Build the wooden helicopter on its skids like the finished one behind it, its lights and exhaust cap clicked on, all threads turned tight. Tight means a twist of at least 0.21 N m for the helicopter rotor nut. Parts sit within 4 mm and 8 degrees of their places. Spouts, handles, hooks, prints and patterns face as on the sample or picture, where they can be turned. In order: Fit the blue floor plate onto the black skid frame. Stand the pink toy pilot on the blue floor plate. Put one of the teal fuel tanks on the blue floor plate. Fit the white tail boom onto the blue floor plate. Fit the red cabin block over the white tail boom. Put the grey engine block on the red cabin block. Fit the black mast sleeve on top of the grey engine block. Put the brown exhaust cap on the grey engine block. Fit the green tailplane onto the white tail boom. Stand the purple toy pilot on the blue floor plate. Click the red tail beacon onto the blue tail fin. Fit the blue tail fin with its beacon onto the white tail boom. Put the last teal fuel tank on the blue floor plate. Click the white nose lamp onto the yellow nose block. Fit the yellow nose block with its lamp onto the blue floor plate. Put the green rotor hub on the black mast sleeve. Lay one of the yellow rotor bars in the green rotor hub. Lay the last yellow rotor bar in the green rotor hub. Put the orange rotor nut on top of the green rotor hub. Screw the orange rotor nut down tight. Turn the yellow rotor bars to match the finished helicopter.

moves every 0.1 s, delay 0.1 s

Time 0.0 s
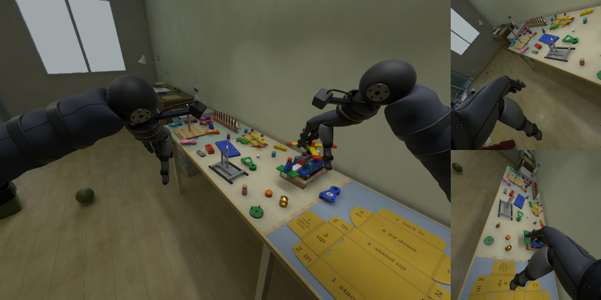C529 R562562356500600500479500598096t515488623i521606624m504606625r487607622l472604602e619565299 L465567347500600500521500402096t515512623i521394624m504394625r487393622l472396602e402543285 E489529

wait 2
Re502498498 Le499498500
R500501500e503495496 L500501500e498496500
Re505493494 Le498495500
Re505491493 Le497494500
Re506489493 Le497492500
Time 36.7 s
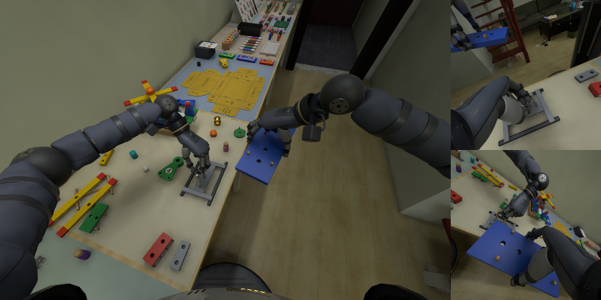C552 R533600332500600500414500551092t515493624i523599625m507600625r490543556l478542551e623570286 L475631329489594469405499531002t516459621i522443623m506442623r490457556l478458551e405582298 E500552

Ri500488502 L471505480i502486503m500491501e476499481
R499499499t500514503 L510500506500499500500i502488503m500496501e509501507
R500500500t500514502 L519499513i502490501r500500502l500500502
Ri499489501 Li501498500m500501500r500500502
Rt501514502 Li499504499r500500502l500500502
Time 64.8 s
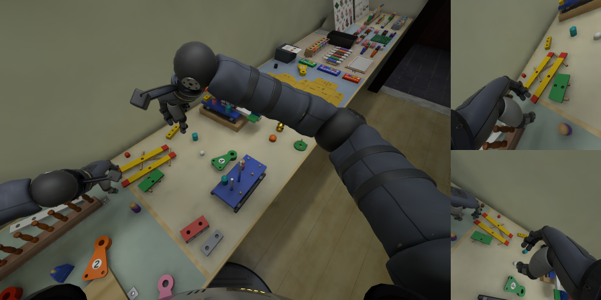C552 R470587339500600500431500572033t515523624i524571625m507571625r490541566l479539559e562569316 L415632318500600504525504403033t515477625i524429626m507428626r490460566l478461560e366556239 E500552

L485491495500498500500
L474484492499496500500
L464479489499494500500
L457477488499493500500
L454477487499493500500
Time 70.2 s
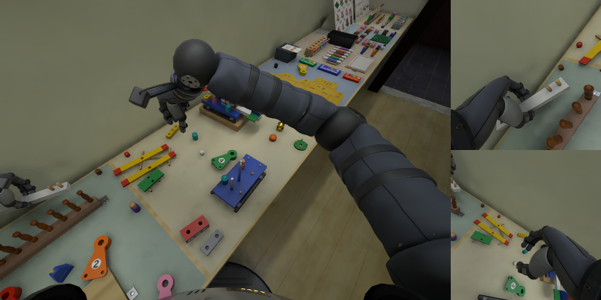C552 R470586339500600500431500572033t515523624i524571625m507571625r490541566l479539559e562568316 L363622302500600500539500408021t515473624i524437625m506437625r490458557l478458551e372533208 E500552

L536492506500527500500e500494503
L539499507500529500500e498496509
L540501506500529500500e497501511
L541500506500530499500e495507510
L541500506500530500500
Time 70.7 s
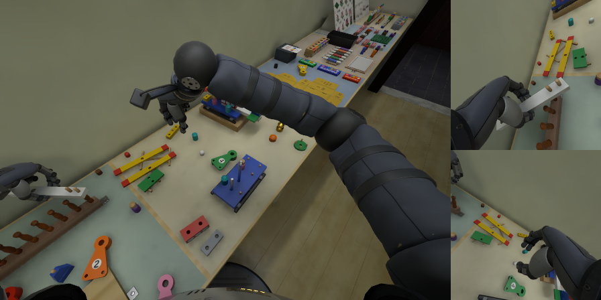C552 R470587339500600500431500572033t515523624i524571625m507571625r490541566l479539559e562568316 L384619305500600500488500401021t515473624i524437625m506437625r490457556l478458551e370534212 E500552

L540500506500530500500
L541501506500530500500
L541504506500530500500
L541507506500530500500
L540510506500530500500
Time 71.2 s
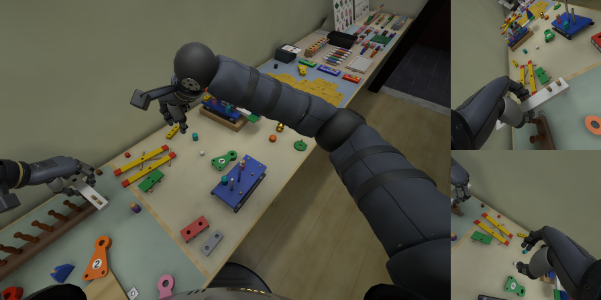C552 R470587339500600500431500572033t515523624i524571625m507571625r490541566l479539559e562569316 L406620309500600500437499422021t515473624i524437625m506437625r490457556l478458551e367544223 E500552

L540512506500529500500
L540512506500529499500
L540512506500530499500
L540513506500530500500
L541513506500529500500
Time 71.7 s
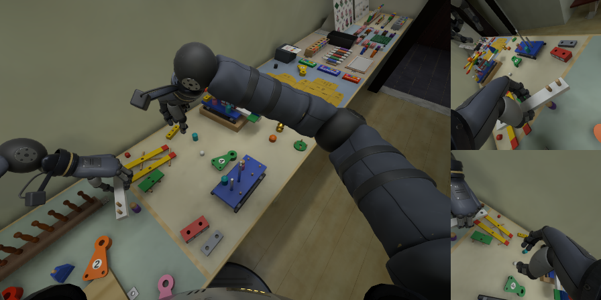C552 R470587339500600500431500572033t515523624i524571625m507571625r490541566l479539559e562569316 L428627312500600500405500468021t515473624i524437625m506437625r490457556l478458551e367558244 E500552

L541512506500529500500
L540512506500529500500
L540516506500529500500e523525548
L540521506500529500500
L537526505500527500500
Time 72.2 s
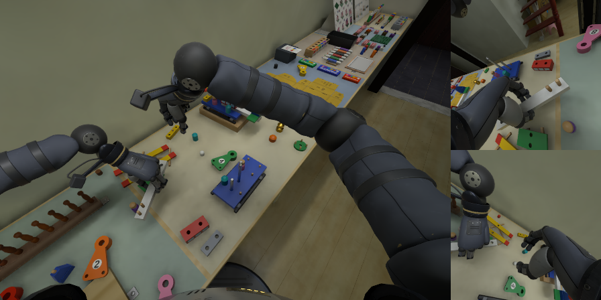C552 R470587339500600500431500572033t515523624i524571625m507571625r490541566l479539559e562569316 L448634315500600500402500518021t515473624i524437625m506437625r490457556l478458551e374571265 E500552

L532529504500523500500
L521525502501515500500
L510518501501507500500
L503510500
hold
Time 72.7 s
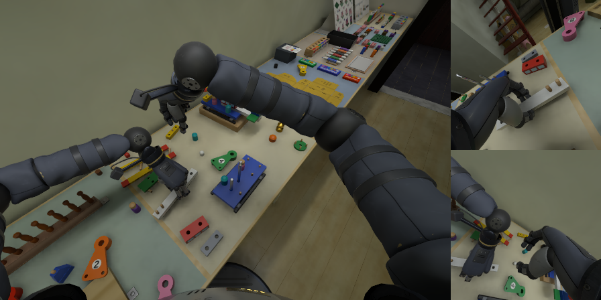C552 R470587339500600500431500572033t515523624i524571625m507571625r490541566l479539559e562569316 L461647318500600500414500551021t515473624i524437625m506437625r490457556l478458551e387582281 E500552

L500501500
L500500500
hold
Lt501478493i498511497
hold
hold
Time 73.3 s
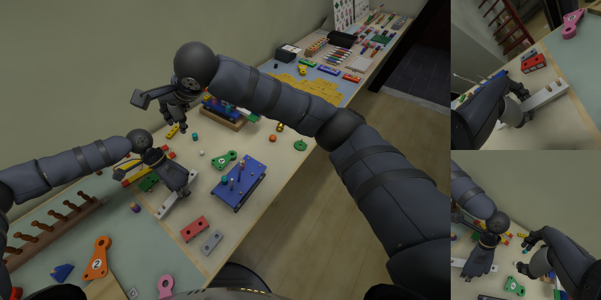C552 R470587339500600500431500572033t515523624i524571625m507571625r490541566l479539559e562569316 L462648318500600500414500551021t515473624i524437625m506437625r490457556l478458551e388582281 E500552

L500504499499501500500
L500508498t502480494i499510497
L500509498m500509497
L500507499
L500504500t502481495
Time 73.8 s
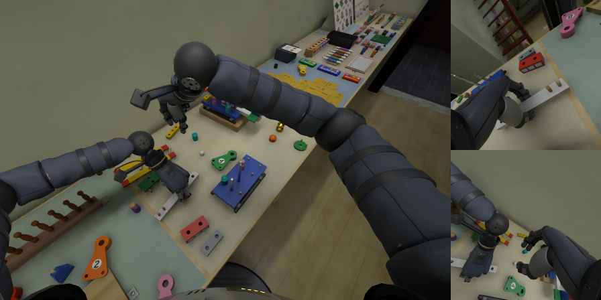C552 R470587339500600500431500572033t515523624i524571625m507571625r490541566l479539559e562569316 L462651317500600499414500552021t515473624i524437625m506436625r490457556l478458551e388584281 E500552

Lt502482495i498509497
Lt502483495m499508496
Li498508497
Lt501488497i499506498m500506498
Lt500496499i500502499m500502499
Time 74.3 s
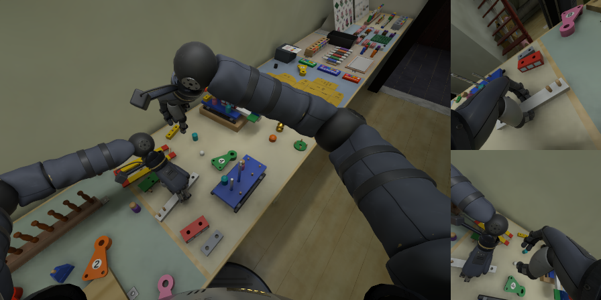C552 R470587339500600500431500572033t515523624i524571625m507571625r490541566l479539559e562569316 L462652317500600499414500552021t515473624i523437625m506436625r490457556l478458551e388584281 E500552

Lt500501500i501500500m500499500
Lt500502500i500498500m500498500
Lt500503500i500497500m500497500
Lt500504500i500496500m500496500
Lt500507500i500492500m500492500r500500503l500502504
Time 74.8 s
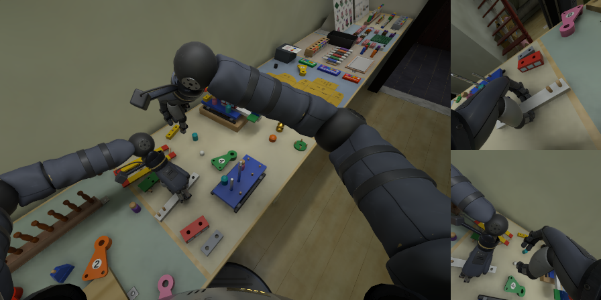C552 R470587339500600500431500572033t515523624i524571625m507571625r490541566l479539559e562569316 L462652317500600499414500552027t515476624i524434625m506433625r490457556l478458551e388584281 E500552

Lt500504500i500493500m500493500r500501504l500501503
Lr500502507l501502506
Ll501501504
R501500499t500495500i500505500m500505500 Lr500499503l500500503
R502503493499500501500t500490500i500510500m500510500 Lr500500502l500500502
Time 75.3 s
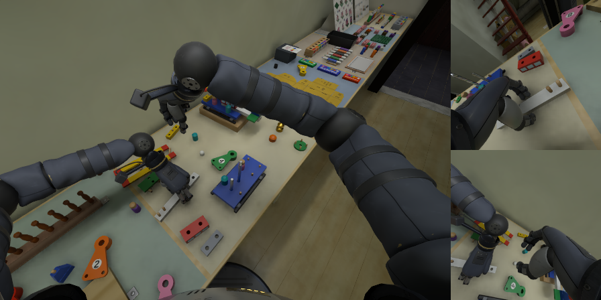C552 R470587339500600500431500572033t515523624i524571625m507571625r490541566l479539559e562569316 L462652317500600499414500552040t514481624i524426625m506426625r490459563l479461557e388584281 E500552

R505506486498501502500 Lr500500502l500500502
R509509476497502503500t500494500 Lr500501502
R511513467496502505500
R513516461496502506500
R515518458495502506500 L500499500
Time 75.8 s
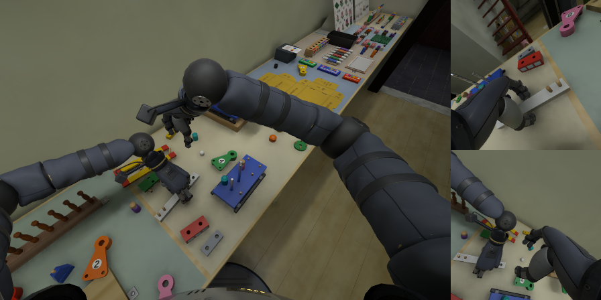C552 R474592327494600495433499574053t515513624i524581625m507581625r490541566l479539559e569577313 L462652317500600499414500552040t514481624i524426625m506426625r490459565l478461559e388584281 E500552

R515520457494502506500 L500491500
R514522457494502506500 L500482500t501501500i500498500m500498500
R513528461495502506500 L502472503499500501500e498487506
R511534467495502506500 L506467509497500502500e504486513
R509541475495501505500 L514471523493500504500t500501500e521491528
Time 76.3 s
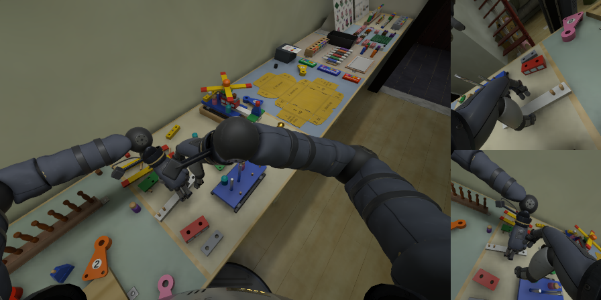C552 R482605305482597486436499577053t515513624i524581625m507581625r490541566l479539559e581593304 L462642318499600498414500552042t515482624i524425625m506424625r490460566l478461559e388579284 E500552

R508546482495501505500 L521480535489500507500
R506549488495502505500e524525470 L525492540488500508500
R505548490496502504500 L523502537489500507500
R504545490497501504500 L515509524493500505500
R503540491497501504500 L507512511497500503500
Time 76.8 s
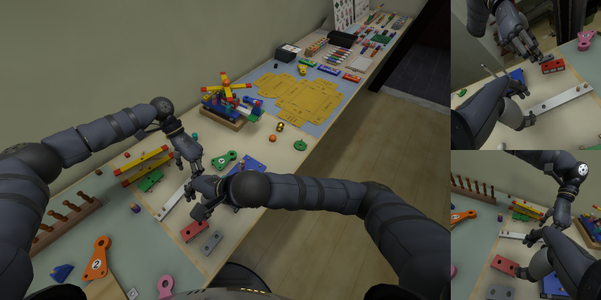C552 R484630296473594479438500579053t515513624i524581625m507581625r490541566l479539559e592607288 L472637335488597479414501552043t515482624i524424625m506424625r490460566l478461559e411579302 E500552

R502530493498501503500 L502509504
R502520496
R501510498
R500504500499500500500
hold
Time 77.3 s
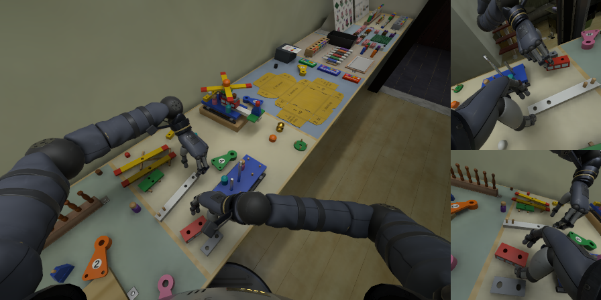C552 R486642293470592477439500579053t515513624i524581625m507581625r490541566l479539559e596610282 L473639337486597478414500552043t515482624i524424625m506424625r490460566l478461559e414580303 E500552

R500499500
hold
hold
hold
R498504499 L499507497500501500500
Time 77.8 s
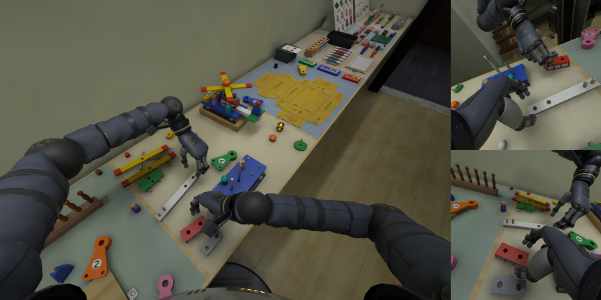C552 R486642293469592476439500579053t515513624i524581625m507581625r490541566l479539559e596610282 L473639337486597478414500552043t515482624i524424625m506424625r490460566l478461559e414580303 E500552

R497509498 L498515495500502500500
R497513498501500501500 L498521496
R498515499 L499523498
R500513499500501500500 L500520499
R500508500 L500514500
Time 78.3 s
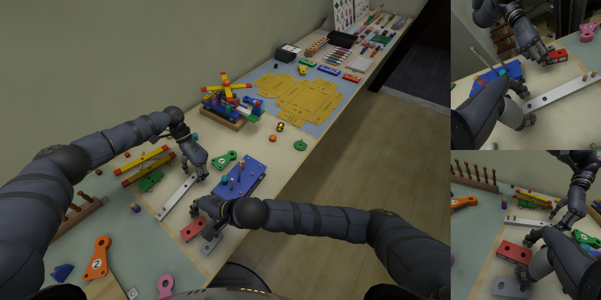C552 R485648293469592477439500580053t515513624i524581625m507581625r490541566l479539559e595613279 L473650335486597478415500553043t515482624i524424625m506424625r490460566l478461559e415585302 E500552

R500504500500500500500 L500507500
hold
hold
Rt500505500i500496500m500496500
R500500500t500513500i500488500m500488500
hold
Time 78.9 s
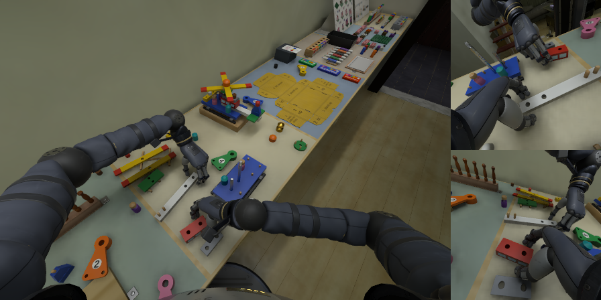C552 R485649293469592477439500580052t515513624i524580625m507580625r490541566l479539559e595613278 L473651336486597478415500553043t515482624i524424625m506424625r490460566l478461559e416586302 E500552

Rt500511499i499496500m499495499r500500499
Rt502525493i499489498m499490496r500500497l500501498
Rt504540483i498481494m499482492l501500497 Lm500499501
Rt505540482i498478493m499479491r500500497l501500497 Lt500496500i500504500m500503500
Rt505541482i497476492m499477491r500500497l501500498 Lt500488500i500512500m500511500
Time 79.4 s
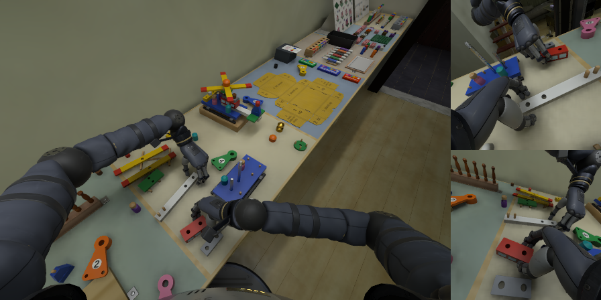C552 R485649293469592477439500580031t515526624i524571625m506572625r490541563l479539557e595613278 L473651336486597478415500553043t515482624i524424625m506425625r490460566l478461559e416586302 E500552

Rt505538483i497477493m499478491l500500498 Lm500512500
Rt504535486i498479494m499480493r500500497l500500498 Lt500496500i499502500m500502500
Rt503530489i499484496m500485495l500500498 Lt501483495i499508497m499507497r500500498l501500499
Rt502523493i499488497m500489497r500501497l500501498 Lt503467487i498516495m499514494r500500497l501500497
Rt501517495i499491498m500491497l500501498 Lt505459480i497522492m499520491
